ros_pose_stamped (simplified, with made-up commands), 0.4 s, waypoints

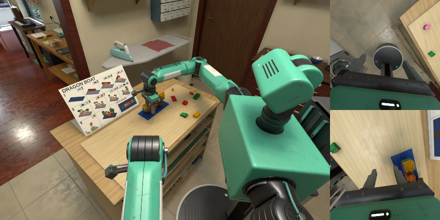R 501 -371 121, -1 -1 -100, 68 -73 0, 49. L 412 176 253, 0 0 -100, 10 -99 0, 110. Base. Camera 354 414 792, 6 -76 -65, -99 -10 3
right_pose: {position: {x: 0.5010, y: -0.3715, z: 0.1212}, orientation: {x: 0.931, y: 0.365, z: -0.004, w: 0.002}}
right_gripper: {position: 0.0494}
left_pose: {position: {x: 0.4120, y: 0.1763, z: 0.2529}, orientation: {x: -0.999, y: -0.050, z: 0.001, w: 0.001}}
left_gripper: {position: 0.1100}
base: {forward: 0.0000, left: 0.0000, turn_left: 0.000}

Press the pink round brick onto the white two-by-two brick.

right_pose: {position: {x: 0.5312, y: -0.2294, z: 0.1010}, orientation: {x: 0.958, y: 0.287, z: -0.003, w: 0.000}}
left_pose: {position: {x: 0.4120, y: 0.1767, z: 0.2525}, orientation: {x: -0.999, y: -0.050, z: 0.001, w: 0.000}}
base: {forward: 0.0000, left: 0.0001, turn_left: 0.000}
